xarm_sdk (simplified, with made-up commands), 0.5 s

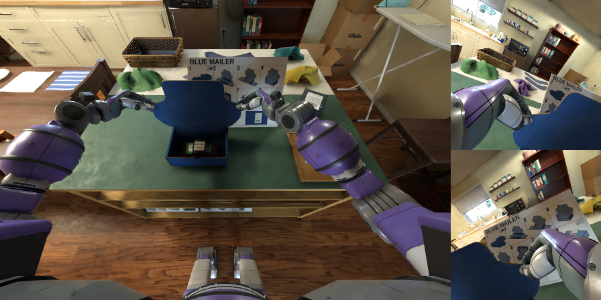R 549 -52 195, 22 84 -50, 97 -25 0, 0, tips 15 39 124, 18 51 124, 5 52 124, -12 53 122. L 545 273 197, 23 -84 -50, -97 -26 0, 0, tips 15 -39 124, 18 -52 125, 4 -53 124, -12 -50 121. Base. Head 0 57. Camera 101 0 577, 54 0 -84, 0 -100 0
right.set_servo_cartesian([548.8, -51.8, 195.5, 180.0, -60.2, 75.6])
right.set_gripper_position(0)
right.move_thumb(14.7, 39.0, 123.8)
right.move_index(18.4, 51.4, 124.2)
right.move_middle(4.6, 52.4, 124.2)
right.move_ring(-12.4, 52.8, 121.8)
left.set_servo_cartesian([545.5, 273.2, 197.1, -179.5, -60.2, -75.3])
left.set_gripper_position(0)
left.move_thumb(14.8, -39.3, 123.9)
left.move_index(18.4, -51.7, 124.8)
left.move_middle(4.0, -52.5, 124.2)
left.move_ring(-12.2, -50.4, 121.4)
base.move(0.0, 0.0, 0.0)
head.move(0.0, 57.2)

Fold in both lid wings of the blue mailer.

right.set_servo_cartesian([521.9, -47.8, 193.5, 180.6, -60.1, 67.0])
right.move_thumb(17.3, 61.9, 113.9)
right.move_index(19.3, 38.5, 118.5)
right.move_middle(4.8, 45.9, 120.5)
right.move_ring(-11.6, 49.4, 120.1)
left.set_servo_cartesian([518.5, 269.3, 195.0, -180.0, -60.1, -66.3])
left.move_thumb(17.1, -61.9, 113.9)
left.move_index(19.8, -38.4, 118.7)
left.move_middle(4.2, -46.2, 120.6)
left.move_ring(-11.6, -47.3, 120.2)
base.move(0.0, 0.1, 0.0)
